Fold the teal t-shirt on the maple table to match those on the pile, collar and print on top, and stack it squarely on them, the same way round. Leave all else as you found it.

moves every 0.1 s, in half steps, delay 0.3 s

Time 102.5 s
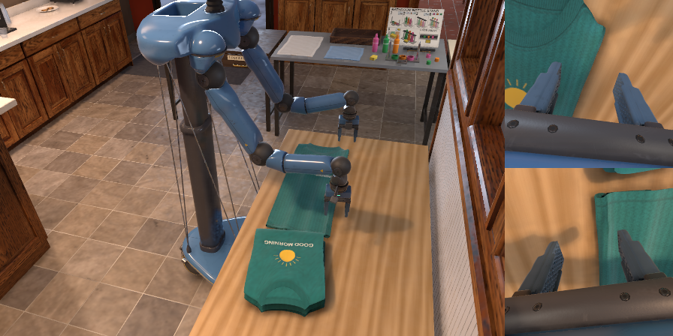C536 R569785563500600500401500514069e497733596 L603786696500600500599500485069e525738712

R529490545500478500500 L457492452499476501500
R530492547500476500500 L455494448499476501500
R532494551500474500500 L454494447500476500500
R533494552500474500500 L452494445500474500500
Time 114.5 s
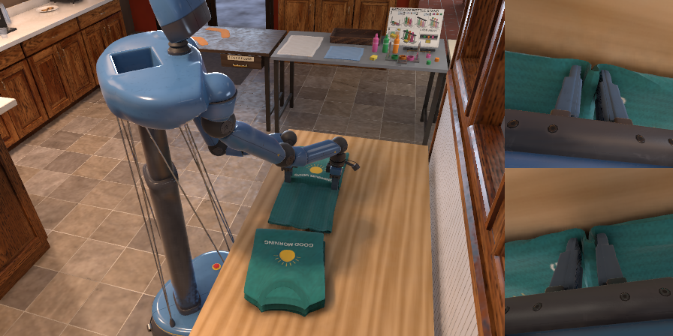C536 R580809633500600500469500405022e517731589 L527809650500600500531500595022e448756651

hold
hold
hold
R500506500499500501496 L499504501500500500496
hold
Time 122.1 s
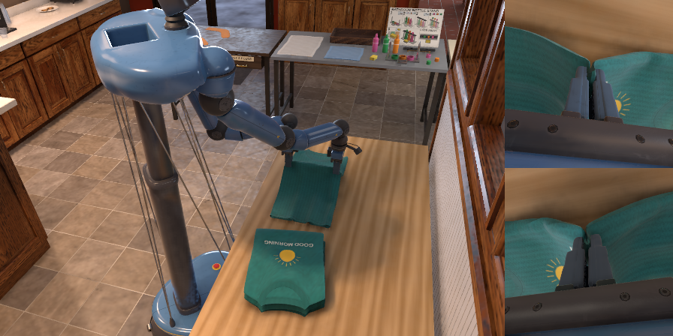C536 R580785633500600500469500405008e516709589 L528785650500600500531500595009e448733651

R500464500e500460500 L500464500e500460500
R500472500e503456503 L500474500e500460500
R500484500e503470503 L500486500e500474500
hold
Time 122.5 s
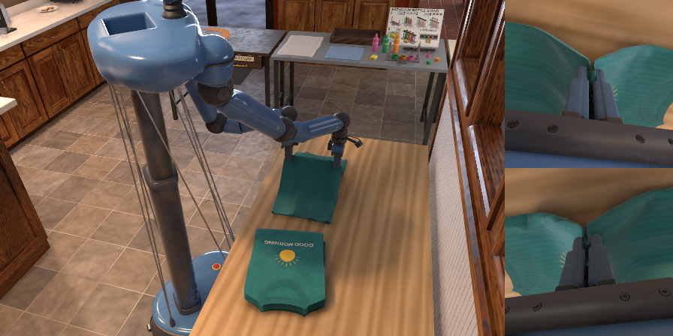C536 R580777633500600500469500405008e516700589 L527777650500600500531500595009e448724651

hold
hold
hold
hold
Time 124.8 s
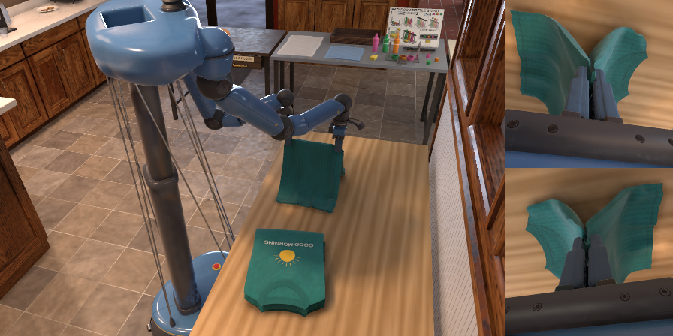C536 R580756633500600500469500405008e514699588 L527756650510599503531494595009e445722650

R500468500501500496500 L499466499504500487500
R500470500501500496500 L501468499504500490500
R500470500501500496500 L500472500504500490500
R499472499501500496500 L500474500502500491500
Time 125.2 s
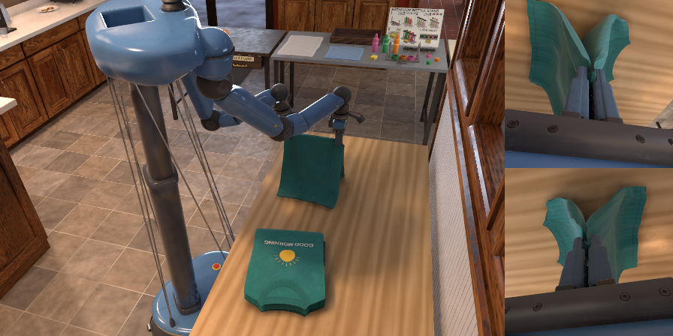C536 R580748633503600501469502405008e513700587 L527748650520598506530488595009e442723650

R500476500503500494500 L500476500502500491500
R500478500 L500476500502500491500
R500482500501500496500 L497480500503500494500
R500484500 L499484499501502496500
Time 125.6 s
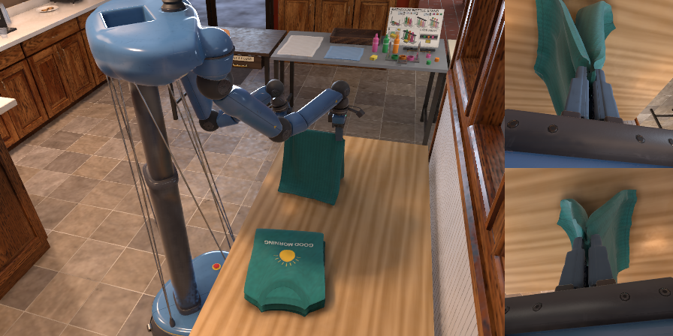C536 R580742633507600502469504405008e512701587 L527742650527596508529484594009e441723650

hold
hold
hold
hold
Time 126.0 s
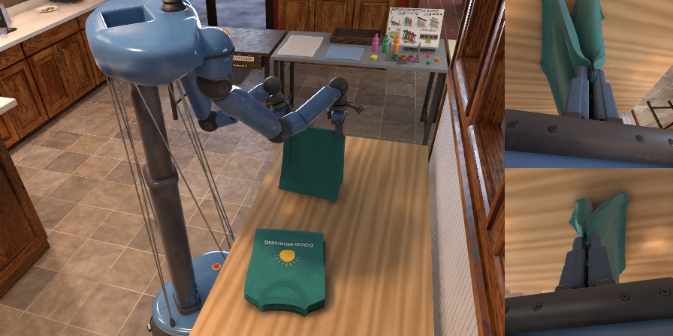C536 R580738633510600503469506405008e512701587 L527738650531595510529481594009e440723650

L500498500
hold
hold
hold
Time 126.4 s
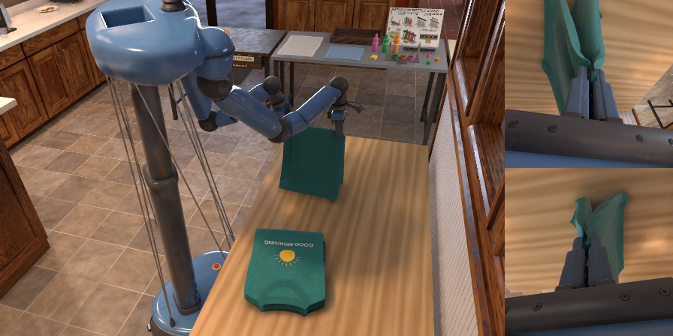C536 R580738633509600503469506405008e512701587 L527738650531595509529481594009e440723650

hold
hold
hold
hold
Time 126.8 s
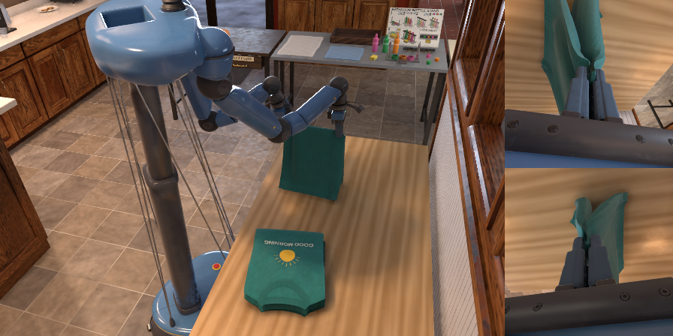C536 R580738633509600503469506405008e512701587 L527738650531595509529481594009e440723650

hold
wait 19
R499494501500500497500 L500494500501500499500
R499490501501500496500 L500490500501500496500
R500488500501500496500 L499486501501500496500
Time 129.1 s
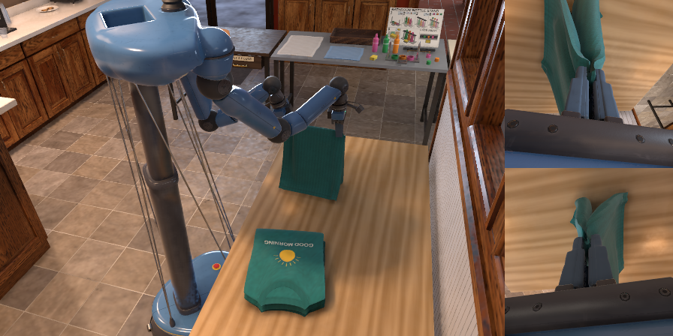C536 R580738633509600503469506405008e512701587 L527738650531595509529481594009e440723650

R500486497501500496500 L499486501501500496500
R499484499503500494500 L500484500501500496500
R500484500503500494500 L500482500501500496500
R503482500503500494500 L501482501503500494500
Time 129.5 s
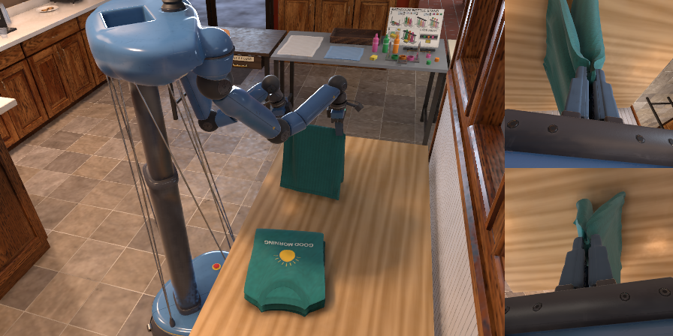C536 R580736633513599504469508405008e511702587 L527735651534594510528480594009e440723650

R503480500503502494500 L503482503503502494500
R501480499501502493500 L503480503503502497500
R501480499501502493500 L503478503503502497500
R501480499503502494500 L504478504503502494500
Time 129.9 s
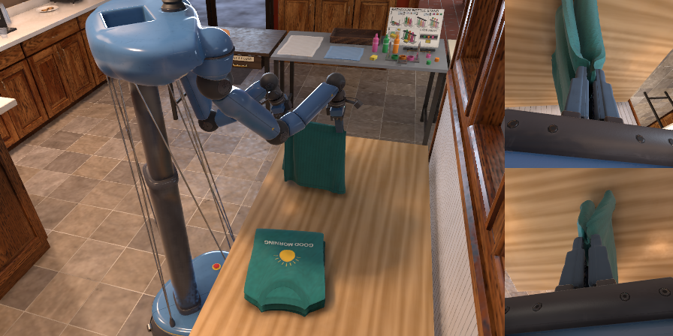C536 R581732633517598506469511406008e510703586 L528732651537592511528477593009e440723649

R501480499504504493500 L503480506503504494500
R503478497505506491500 L505480507504504496500
R503478497505506491500 L506478508506506497500
R503478494505508491500 L509476511506508497500
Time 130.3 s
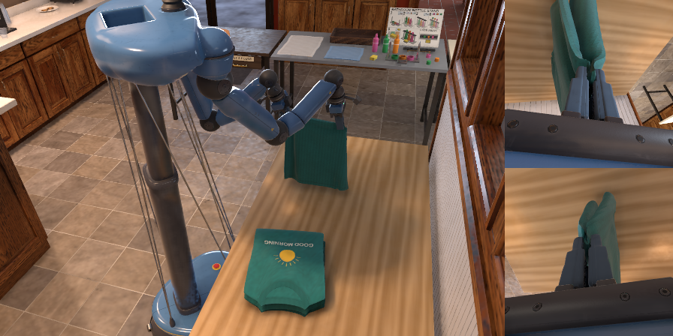C536 R581728633522597507467514406008e509704586 L529727652540591512529475592009e442723649

R504478493505512491500 L512476514508510497500
R505478491508514491500 L515478516510514498500
R502478489510516493500 L518478519510516498500
R501478487511518494500 L519478520511516500500
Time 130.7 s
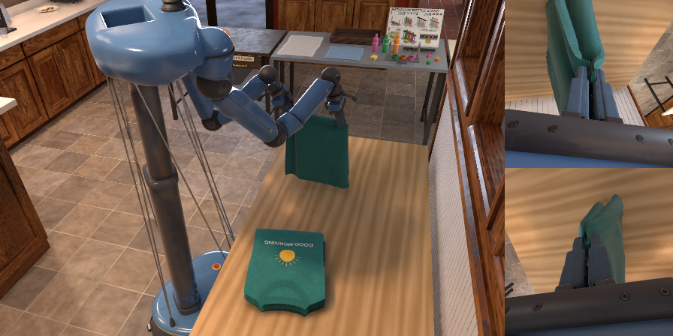C536 R582723632529595509462520410008e508705585 L531722654543589514534469589009e445722650

R501480487511518494500 L519480520513516501500
R501484487511518494500 L521482522511518500500
R500486489511520497500 L519486520510518501500
R497488489510518498500 L521488519511516502500
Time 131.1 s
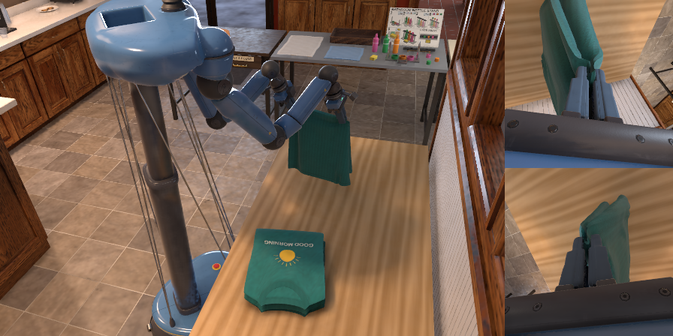C536 R582718629535593513452529417008e506707583 L535718659545588516545462581009e450720650

R495490490510516498500 L521488519511516502500
R495490490510516498500 L521490516509516502500
R495490490508518500500 L519490515509516502500
R495492490508518500500 L519490515510516504500
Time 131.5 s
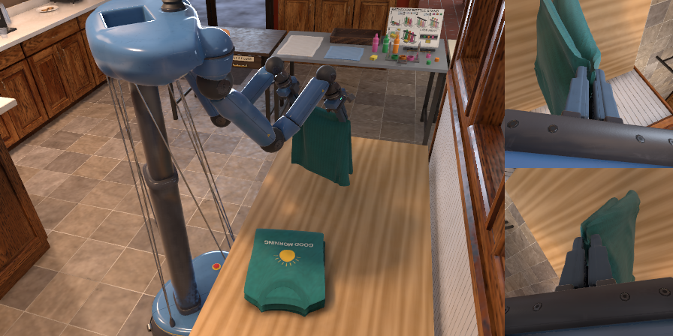C536 R582716627539591515442537427008e505708581 L540715663546587517556457571009e455718652

R494492492508516500500 L521492516510516504500
R494492492510516501500 L519492515509516502500
R494492492510516501500 L520492513509514502500
R493494493508514500500 L519494512507514504500
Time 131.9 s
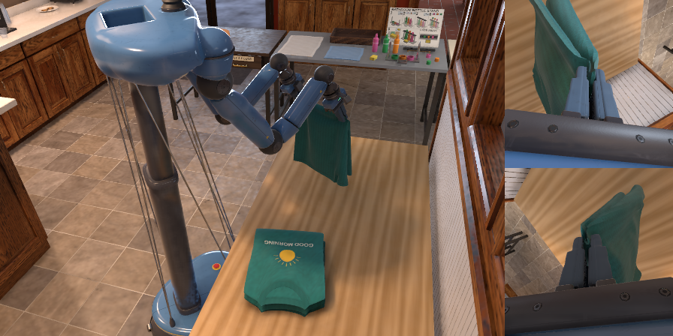C536 R581714625542590516433542438008e504710580 L545714667545587518565454560009e460716653

R493496493507514501500 L519494512507514504500
R494496495507514501500 L517494511509514502500
R494496495507514501500 L516496509507514504500
R491496495507514501500 L516496509506512503500
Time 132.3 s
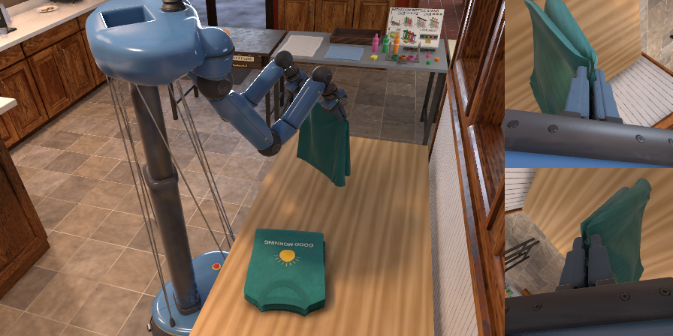C536 R579713623543589517427545449008e503711579 L549712670545588518573453550009e464714655

R493496496507512501500 L515498508506512503500
R493498496506510503500 L513498507506510503500
R493498496506510503500 L513498507504510501500
R494498497504508501500 L512498505504508501500
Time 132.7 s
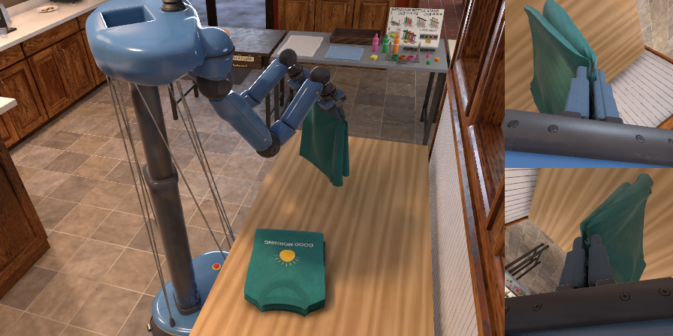C536 R578712622544588517422547459008e501712578 L553712672544588518579453540008e467712656

R496498499504508501500 L510498504503506503500
R496500499 L504498501501504501500
hold
hold
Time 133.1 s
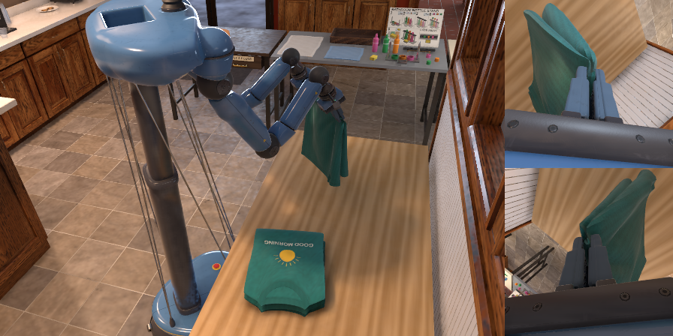C536 R577712622544588517418547467008e501712578 L556712673544588518582453534008e469711656

hold
hold
R500498500
hold
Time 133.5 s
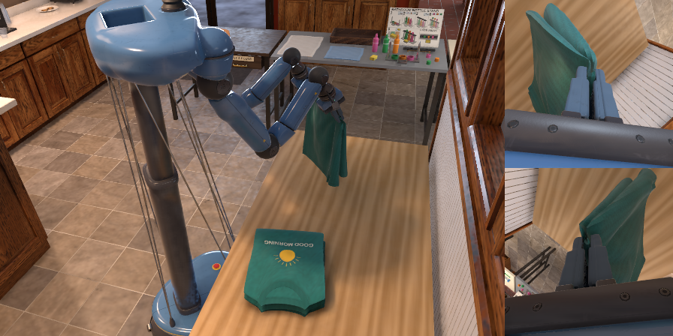C536 R577712622544588518418547467008e501712577 L556712673544588518582453533008e469711656

hold
hold
hold
hold
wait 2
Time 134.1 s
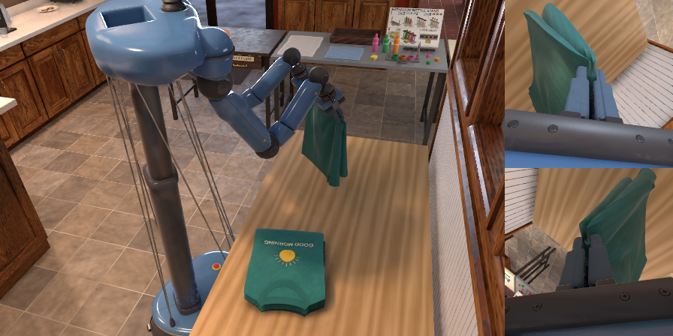C536 R577712622543588517418547467008e501712578 L556712673544588518582453533008e469711656

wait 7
B500501499
B500501494
L499498501 B500501486
B499502478
B498502470
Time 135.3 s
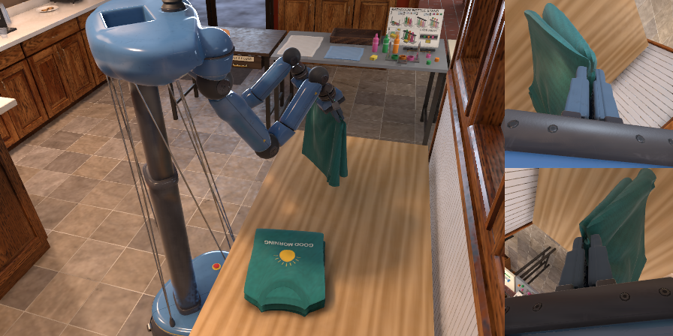C536 R577712621544588517418547468008e500712577 L557712673544588517582453532008e470711656

B498503462
B498503455
B498504448
B498505443
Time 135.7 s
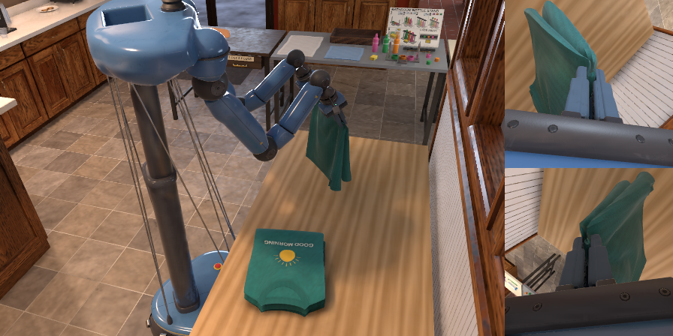C536 R578712608545588513415547475008e498712571 L562712661545588513585453525008e474711652

B497506438
B497505432
B497505428
B497506425
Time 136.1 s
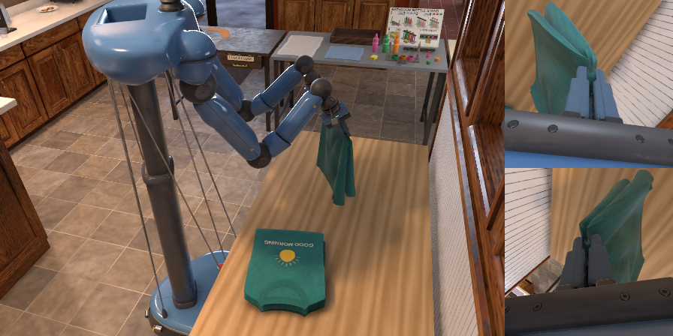C536 R576712582547588505412547490008e491712560 L570712637547588505588453510008e482711644

B497507423
B497507421
B497506420
B497506420
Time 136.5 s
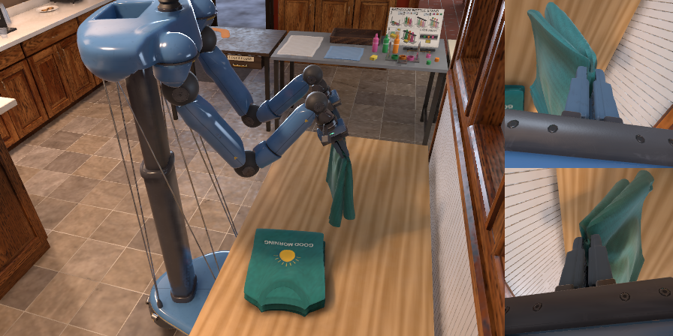C536 R567712548547588494412547511008e479712547 L574712604547588494587453489008e490711631

B497506420
B497506422
B497506425
B497506428
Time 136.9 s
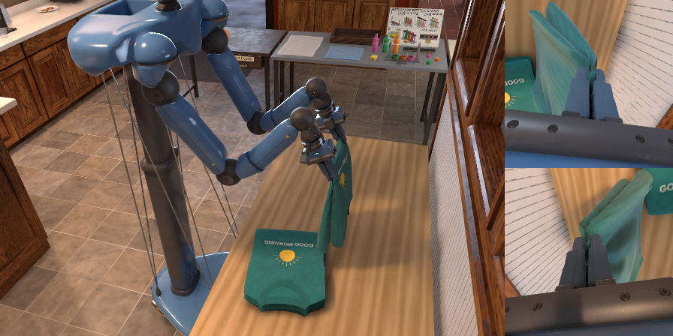C536 R549712516544588483418547532008e463712537 L570712568544588483582453468008e495711615

B497506432
B497505438
B497505443
B498504448
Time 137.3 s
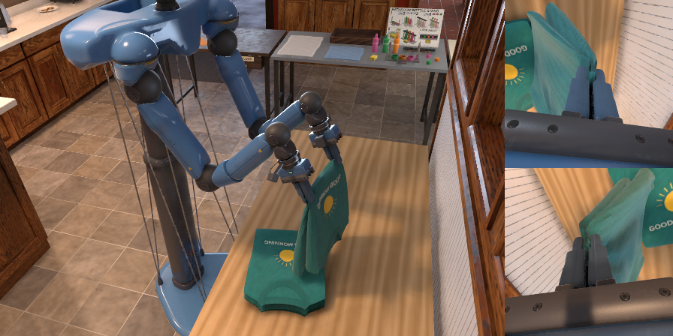C536 R526712492539588473427547550008e447712531 L558712538539588473573453450008e496711601

B498503455
B499503462
B499503470
B499502477
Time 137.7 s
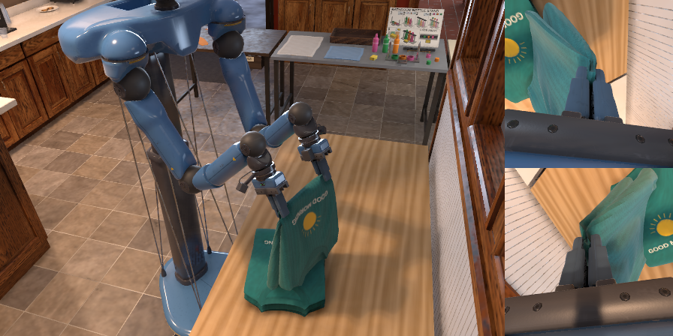C536 R506712478534588467436547561008e435712529 L545711518534588467564453439008e494711590

B499501485
hold
hold
hold
